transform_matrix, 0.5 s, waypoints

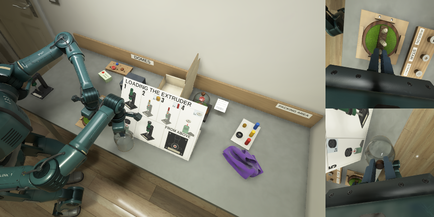R 543 -41 156, -2 1 -100, 0 -100 -1, 20. L 379 131 60, -21 15 -97, 57 82 0, 7. Base. Camera 658 -515 939, 9 59 -80, 99 -14 0
right matrix: 1.000 -0.001 -0.018 0.543 -0.001 -1.000 0.012 -0.041 -0.018 -0.012 -1.000 0.156; gripper: 0.020
left matrix: -0.792 0.574 -0.209 0.379 0.555 0.819 0.146 0.131 0.255 -0.001 -0.967 0.060; gripper: 0.007
base: 0.000 0.000 0.000

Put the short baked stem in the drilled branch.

right matrix: 1.000 -0.001 -0.018 0.543 -0.001 -1.000 0.013 -0.041 -0.018 -0.013 -1.000 0.157; gripper: 0.000
left matrix: -0.797 0.567 -0.210 0.379 0.548 0.824 0.145 0.132 0.255 0.001 -0.967 0.057; gripper: 0.033
